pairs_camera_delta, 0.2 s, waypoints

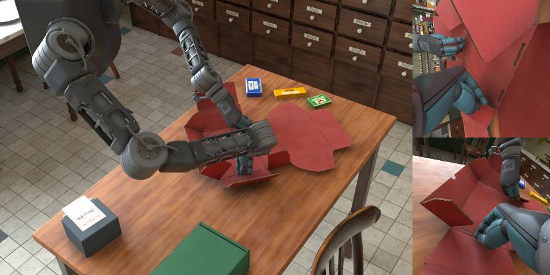R 113 110 1552, -7 85 52, -13 -53 84, 0, tips 14 49 120, 23 50 124, 4 51 124, -12 45 120. L 143 -43 1723, 71 34 62, -18 -76 63, 0, tips -1 -42 120, 20 -41 121, 3 -55 125, -15 -64 124. Base. Camera 1914, -5 -76 -65

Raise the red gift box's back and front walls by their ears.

R: position x=+8 y=-4 z=+1 rotation rx=-0.2 ry=-0.8 rz=-2.1 grip=+13 thumb thumb_x=+0 thumb_y=-18 thumb_z=+4 index index_x=+1 index_y=+13 index_z=+1 middle middle_x=+0 middle_y=+8 middle_z=+1 ring ring_x=-1 ring_y=+16 ring_z=+2 | L: position x=-3 y=-15 z=-3 rotation rx=-3.2 ry=-12.7 rz=+2.1 grip=+1 thumb thumb_x=+1 thumb_y=+5 thumb_z=+1 index index_x=+0 index_y=-5 index_z=+1 middle middle_x=+0 middle_y=-4 middle_z=+0 ring ring_x=+0 ring_y=-4 ring_z=+0
